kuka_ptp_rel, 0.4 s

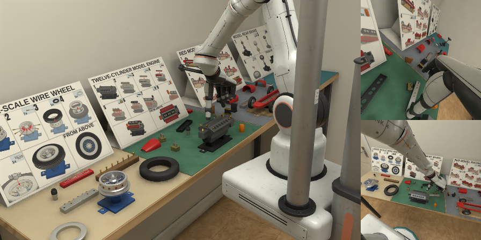R joints 6 16 118 -67 46 90, 589 -165 78, 0 0 -100, 40 -92 0, 96, tips 21 -14 176, 22 143 178, 9 62 105, -14 57 94, -30 55 85. Torso joints 527. Base. Camera -509 821 641, 75 -54 -38, -60 -80 -5

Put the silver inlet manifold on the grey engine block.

PTP_REL {A1 -0.41, A2 -1.16, A3 3.54, A4 -2.27, A5 -0.23, A6 4.58}
GRIP(96.3)
